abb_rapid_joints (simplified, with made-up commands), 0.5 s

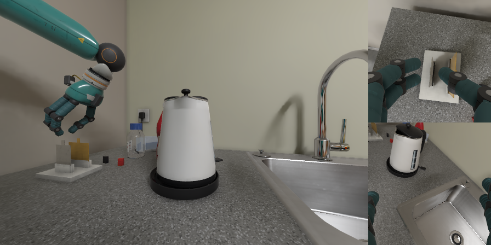R joints 62 61 -5 122 106 -70 65, 403 -91 295, 27 87 -42, 93 -12 36, 126, tips 0 -75 146, 12 74 147, -12 74 147. L joints 45 134 -44 126 -75 98 53, 173 543 135, -38 40 -83, 79 61 -7, 22, tips 0 20 145, 12 -19 146, -12 -19 146. Torso joints 478. Base. Head 46 0. Camera 171 65 152, 70 72 0, 72 -70 0
T_ROB_R: MoveAbsJ [61.6,61.0,-4.8,121.6,106.1,-70.0,65.2], v10, fine, tool0;
T_ROB_R: g_MoveTo 126.1;
T_ROB_R: Set_thumb [0.0,-74.9,145.6];
T_ROB_R: Set_index [11.5,73.6,146.7];
T_ROB_R: Set_middle [-11.5,73.6,146.7];
T_ROB_L: MoveAbsJ [44.7,134.4,-43.7,126.5,-75.1,97.6,52.5], v10, fine, tool0;
T_ROB_L: g_MoveTo 21.8;
T_ROB_L: Set_thumb [0.0,20.1,145.0];
T_ROB_L: Set_index [11.5,-18.8,146.2];
T_ROB_L: Set_middle [-11.5,-18.8,146.2];
Set_torso [477.7];
Set_base [0.0,0.0,0.0];
Set_head [45.8,0.1];

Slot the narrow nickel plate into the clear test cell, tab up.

T_ROB_L: MoveAbsJ [44.1,133.9,-45.3,127.9,-76.5,95.1,54.1], v20, fine, tool0;
T_ROB_L: g_MoveTo 6.6;
T_ROB_L: Set_thumb [0.0,13.6,143.0];
T_ROB_L: Set_index [11.5,-14.3,144.7];
T_ROB_L: Set_middle [-11.5,-14.3,144.7];
Set_base [-0.1,0.0,0.0];
